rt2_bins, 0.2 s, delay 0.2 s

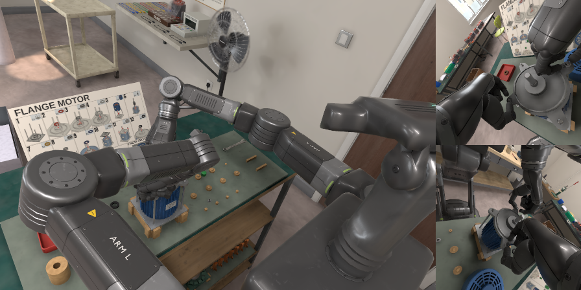R 533 -46 1044, 0 0 -100, -65 76 0, 5, tips 18 32 106, 18 62 108, 6 43 74, -10 40 66, -22 39 59. L 431 54 1043, 0 0 -100, -70 -72 0, 6, tips 18 -32 106, 18 -62 108, 6 -44 74, -10 -40 66, -21 -39 60. Base. Camera -4 337 1664, 52 -59 -62, -64 -75 17

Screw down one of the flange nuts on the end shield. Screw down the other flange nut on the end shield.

0 128 128 128 128 128 128 255 128 132 128 129 125 128 128 128 128 128 128 128 128 128 128 128 128 128 128 128 128 255 128 124 128 128 131 128 128 128 128 128 128 128 128 128 128 128 128 128
